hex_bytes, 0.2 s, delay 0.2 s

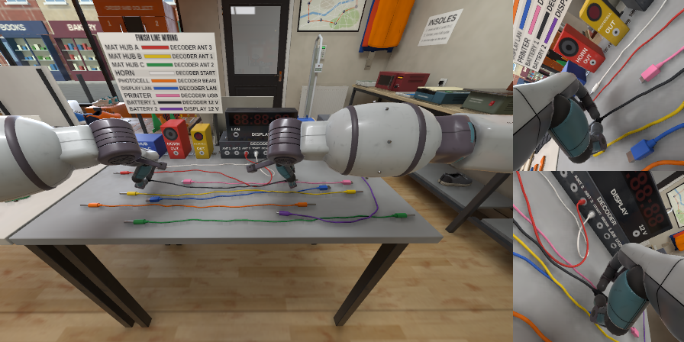R 122 358 487, 37 92 9, -5 -8 100, 1, tips 23 41 133, 27 70 136, 9 55 79. L -391 359 485, -38 93 5, 10 9 -99, 0, tips 24 -43 133, 27 -72 136, 9 -55 79. Base. Head 0 33. Camera 396, 0 55 84, 100 0 0

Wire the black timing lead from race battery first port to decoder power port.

7A37E976B76782E657FF480680E7F68067F47FA80080080082083672D84081188BFFF8008008008008008008007FF80E800800800800800
